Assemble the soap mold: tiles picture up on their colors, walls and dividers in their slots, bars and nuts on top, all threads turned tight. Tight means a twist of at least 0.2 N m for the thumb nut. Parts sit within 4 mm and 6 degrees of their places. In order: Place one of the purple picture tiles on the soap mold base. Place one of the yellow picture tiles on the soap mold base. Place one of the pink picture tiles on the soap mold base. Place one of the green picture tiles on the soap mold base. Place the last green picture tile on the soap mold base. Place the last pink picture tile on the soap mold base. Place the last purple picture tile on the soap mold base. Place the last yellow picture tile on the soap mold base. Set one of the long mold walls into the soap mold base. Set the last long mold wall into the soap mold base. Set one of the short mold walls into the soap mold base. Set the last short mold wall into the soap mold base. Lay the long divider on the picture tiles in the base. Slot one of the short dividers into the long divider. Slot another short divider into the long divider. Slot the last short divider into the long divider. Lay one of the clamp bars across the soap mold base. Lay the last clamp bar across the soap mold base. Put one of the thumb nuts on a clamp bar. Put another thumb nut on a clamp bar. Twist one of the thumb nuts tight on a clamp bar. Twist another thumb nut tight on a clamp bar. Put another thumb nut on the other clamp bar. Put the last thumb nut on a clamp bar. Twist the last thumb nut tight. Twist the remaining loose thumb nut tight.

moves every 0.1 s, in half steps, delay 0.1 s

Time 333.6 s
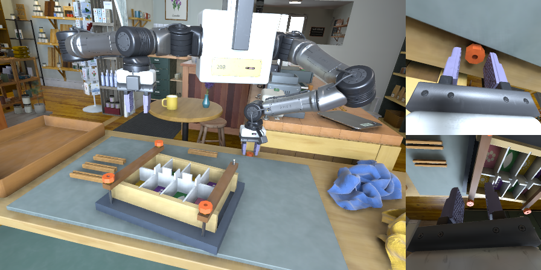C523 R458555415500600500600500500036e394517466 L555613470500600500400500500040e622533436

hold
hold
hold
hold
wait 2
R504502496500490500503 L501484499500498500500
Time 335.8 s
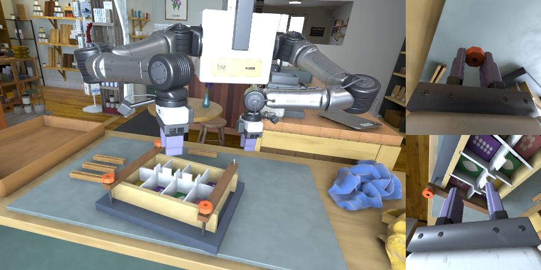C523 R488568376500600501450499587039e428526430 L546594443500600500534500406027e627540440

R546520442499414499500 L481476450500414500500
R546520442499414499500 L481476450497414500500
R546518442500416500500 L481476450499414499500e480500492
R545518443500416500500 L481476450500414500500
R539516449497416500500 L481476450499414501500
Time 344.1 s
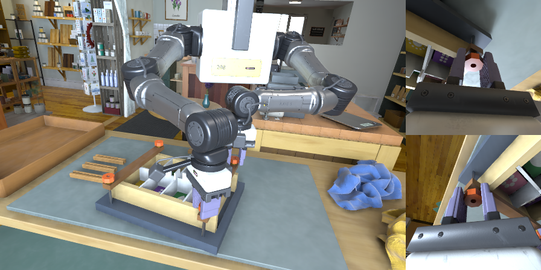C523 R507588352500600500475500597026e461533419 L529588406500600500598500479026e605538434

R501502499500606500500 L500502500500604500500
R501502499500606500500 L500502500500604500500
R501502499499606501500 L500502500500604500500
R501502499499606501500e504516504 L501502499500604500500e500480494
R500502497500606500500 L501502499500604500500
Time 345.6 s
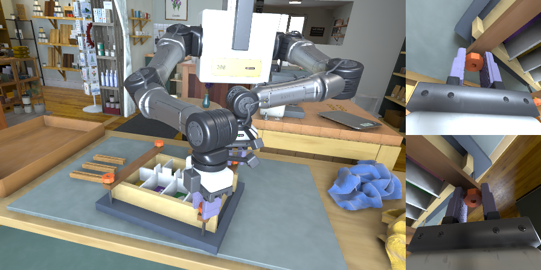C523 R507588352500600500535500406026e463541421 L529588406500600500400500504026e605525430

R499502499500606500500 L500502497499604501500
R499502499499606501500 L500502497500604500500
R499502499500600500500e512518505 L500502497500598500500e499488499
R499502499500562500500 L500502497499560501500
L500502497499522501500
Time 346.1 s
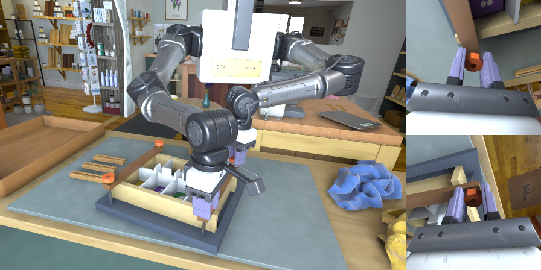C523 R507588351500600500445500417026e465545422 L529588406500600500443500582026e605523430

hold
hold
L500500500500500500500
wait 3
R499502499500500500510 L500500500500500500510
hold
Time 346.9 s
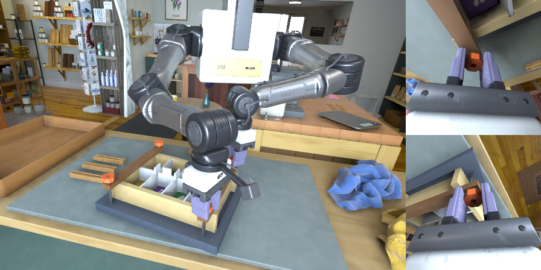C523 R507588351500600500442500419026e465545422 L529588406500600500447500585026e605523430

hold
hold
hold
hold
R500500500500496500500 L500500500500496500500
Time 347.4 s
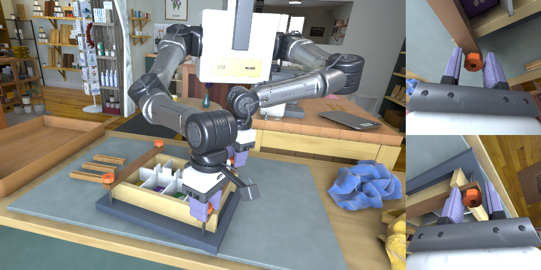C523 R507588351500600500442500419036e465545422 L529588406500600500447500585036e605523430

R500500500500464500500 L499500499500462500500
R500500500500424500500 L499502499500422500500
R500498500500402500500 L499502499500402500500
R499500499499398501500 L501502499500396500500e501506501
R500500500500396500500 L500500500500396500500
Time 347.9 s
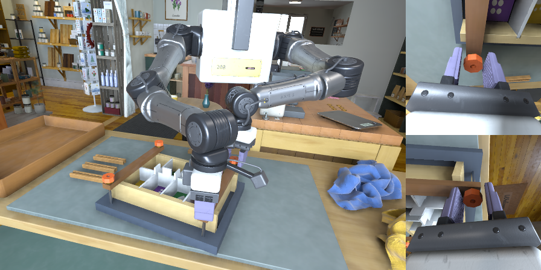C523 R507588351499600500505500400036e464542421 L529588405500600500405500532036e605525430

R500500500500396500500 L500500500500398500500
R500500500500398500500 L500500500500398500500
R500500500500398500500 L501500501500396500500
R500500500500396500500 L501500501500396500500e501508501
R500500500500396500500 L500500500500396500500
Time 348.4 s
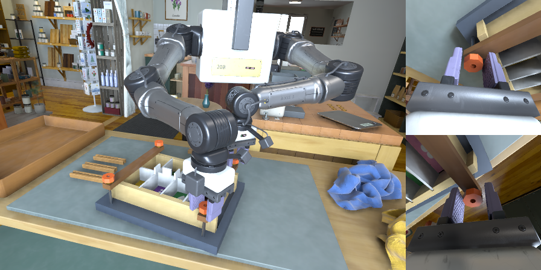C523 R507588351500600500586500449036e463539420 L529588406500600500421500439036e606528431

R500500500500398500500 L499500499500398500500
R499500501500398500500 L500502500500398500500
R500500500500396500500 L500502500500396500500e500512503
R500500500500396500500 L500500500500396500500
R500500500500398500500 L500498500500398500500
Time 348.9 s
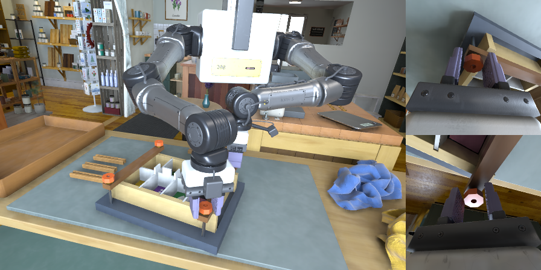C523 R507588351500600500590500544036e462536419 L529588405500600500507500400036e606532432

R500500500500398500500 L500500500501398501500
R500500500500396500500 L500500500501396501500e497514503
R501498499500396500500 L501500499500396500500
R500500500500398500500 L500500500500398500500
R500500500500398500500 L499502501500398500500
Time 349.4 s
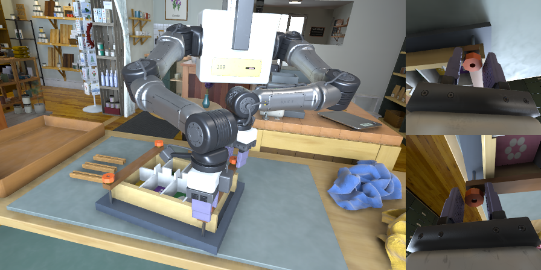C523 R507588351500600500514500599036e461534419 L529588405500600500587500450036e606537433

R500500500500396500500 L499502501500398500500
R500500500500396500500 L500500500500398500500e497516506
R500500500500398500500 L500500500500396500500
R500500500500398500500 L500500500500396500500
R500500500500396500500 L500500500501396501500e499522507
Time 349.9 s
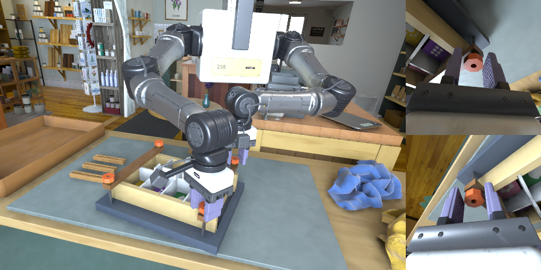C523 R507588351500600500426500567036e461532418 L529588405500600500590500544036e605543436

R500500500500396500500 L500500500500398500500
R500500500499398501500 L501500499500398500500
R500500500499400501500 L499500501500400500500
R500500500501432501500 L500500500500432500500
L500500500500472500500
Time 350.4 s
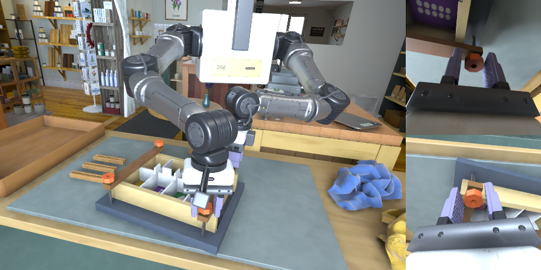C523 R507588351499600500401499486036e461531418 L529588405500600500524500597036e604549438

R500500500500496500500
R500500500500500500481 L499500501500500500481
R500500500500500500500 Le503492497
R500500500
L501500499
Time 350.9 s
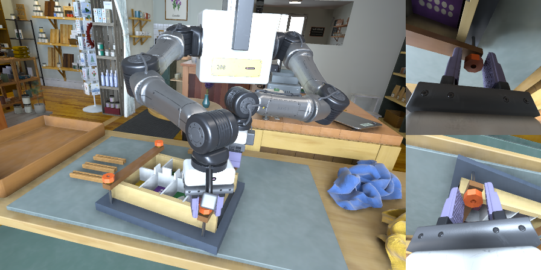C523 R507588351499600500401499484036e461530418 L529588406500600500521500598031e604549438

hold
hold
hold
hold
R500500500500544500500 L501500499500544500500
R500500500500588500500 L501500499500588500500
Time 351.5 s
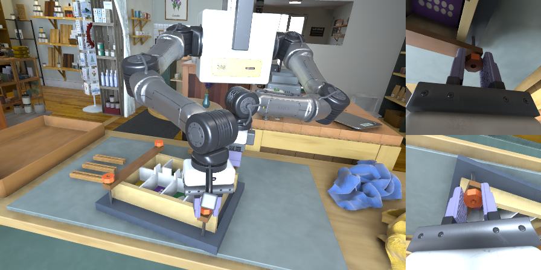C523 R507588351499600500400499497026e461531418 L529588406500600500534500594026e604548437

R500500500500602500500e502514504 L501500499500604500500
R500500500499602499500 L501500499500604500500
R500500500499602499500 L501500499500604500500
R500500500500604500500 L500500497499604501500e504472490
R500500500499604499500 L500500497499604501500
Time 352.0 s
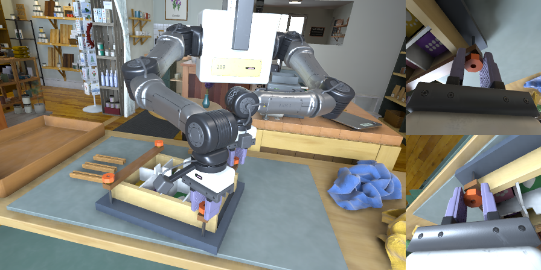C523 R507588352499600500441499581026e461533419 L529588406500600500597500525026e605541435

R501500499499604499500 L500500497500604500500
R501500499500602500500 L500500497499604501500
R501500499499602501500 L500500497499604501500
R501500499497602500500 L500500497500604500500e501476493
R500500497499604501500 L500500497499604501500
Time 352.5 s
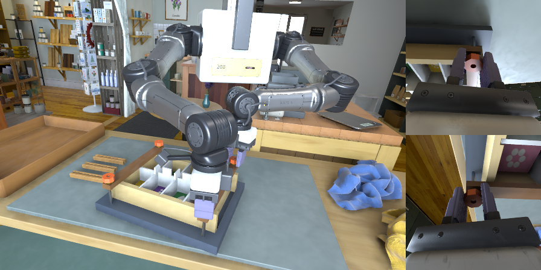C523 R507588352500600500534500594026e461535419 L529588406500600500574500433026e605536433

R500500497499604501500 L500500497499604501500
R500500497499604501500 L500500497500604500500
R500500497499604501500 L499500499500604500500
R500500497499604501500 L499500499499604501500e500480494
R500500497499602501500 L499500499499604501500
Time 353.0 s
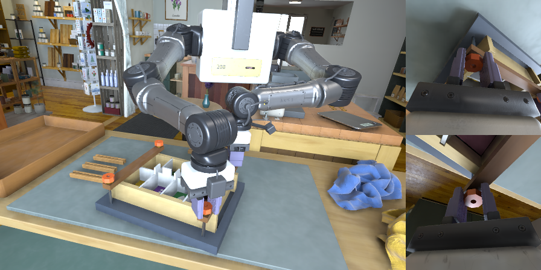C523 R507588352500600500597500523026e462537420 L529588406500600500485500401026e605531432

R500500497499602501500 L499500499500604500500
R500500497499602501500 L499500499500602500500
R500500497499604501500 L499500499500604500500
R500500497499604501500 L500500500500604500500e498482496
R500500497499604501500 L500500500500604500500
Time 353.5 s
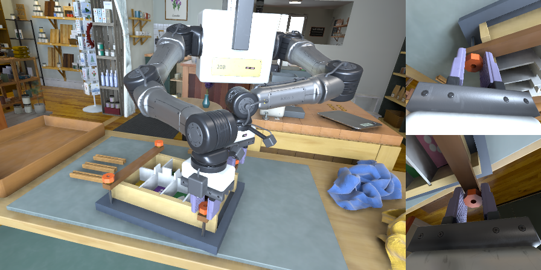C523 R507588352500600500573500432026e463539420 L529588406500600500409500458026e605527431

R499500499499604501500e507516504 L500500500500604500500
R497500497500602500500 L500500500500604500500
R499500499500602500500 L500500500500604500500
R499500499500604500500 L500500500500602500500
R499500499500604500500 L501500499500602500500
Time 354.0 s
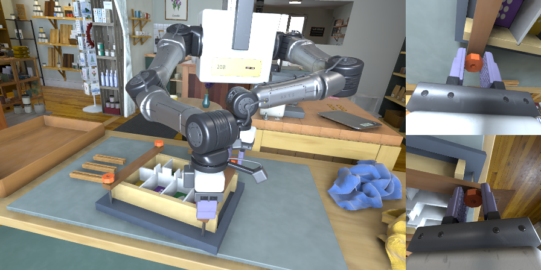C523 R507588352500600500484500401026e464543421 L529588406500600500415500552026e605525430

R499500499500596500500 L501500499500596500500e501488499
R499500499500560500500 L501500499500560500500
L501500499500522500500
R499500499500504500500
hold
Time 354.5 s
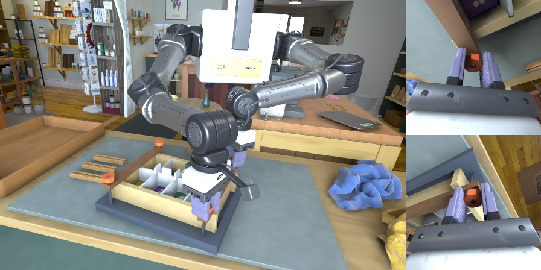C523 R507588351500600500441500419026e465544422 L529588406500600500448500585026e604523430

hold
R499500499500498500510 L501500499500498500510
hold
hold
hold
R500500500500492500500 L499500501500492500500
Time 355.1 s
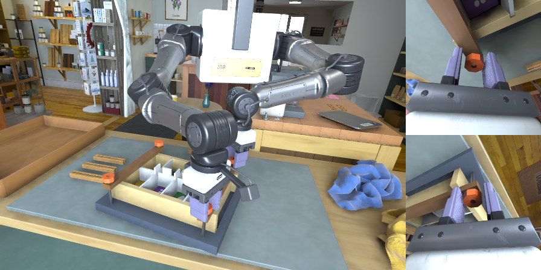C523 R507588351500600500441499419036e465544422 L529588405500600500447500585036e605523430

R500500500500456500500 L499500501500456500500
R500500500500416500500 L499500499500418500500
R500500500500400500500 L500500500500400500500e501506501
R500500500501398501500 L501502501500398500500
R500500500500398500500 L500500500500398500500
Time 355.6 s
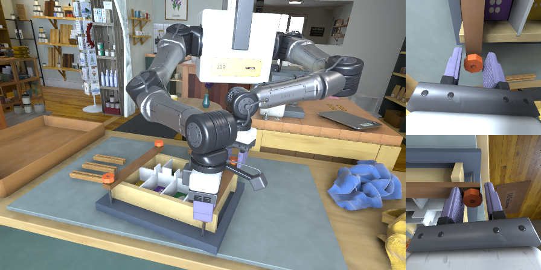C523 R507589351500600500500500400036e464542421 L529588406500600500408500538036e605525430

R500498500500398500500 L500500500500396500500e501508501
R500500500500396500500 L500500500500396500500
R501500501500396500500 L501500499500398500500
R500500500500398500500 L500500500500398500500
R500500500500398500500 L499500501500396500500e503508503
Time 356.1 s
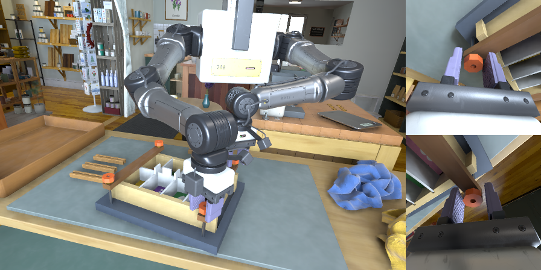C523 R507588351500600500583500444036e462539420 L529588405500600500417500445036e605529431

R500500500500396500500 L500500500500396500500
R500500500500396500500 L501500499500398500500
R499500499500398500500 L500502500500398500500
R500500500500398500500 L500500500500396500500
R500500500500396500500 L500500500500396500500e500512503
